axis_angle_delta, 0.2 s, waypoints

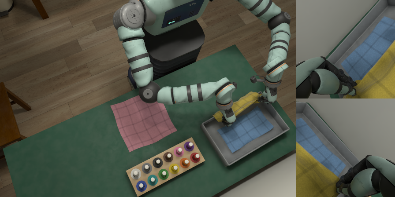R 563 -4 110, -6 0 -100, 100 4 -6, 0, tips 12 36 105, 18 40 105, 4 44 106. L 555 202 109, -19 -1 -98, -98 -4 19, 0, tips 13 -34 106, 21 -41 105, 4 -42 106. Base. Camera 684 -459 1152, -32 17 -93, 44 90 1

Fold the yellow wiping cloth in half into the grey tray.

right position: 1.1 0.0 -0.9; rotation: -0.88 -0.31 0.35 0.1; thumb: 0.2 1.6 -0.6; index: -0.1 -0.8 -0.4; middle: 0.0 -0.7 -0.4
left position: 1.1 0.0 -0.8; rotation: -0.34 0.94 0.00 0.8; thumb: 0.2 -2.2 -0.8; index: -0.6 1.3 -0.6; middle: 0.0 0.8 -0.4
base: 0.0 0.0 0.0
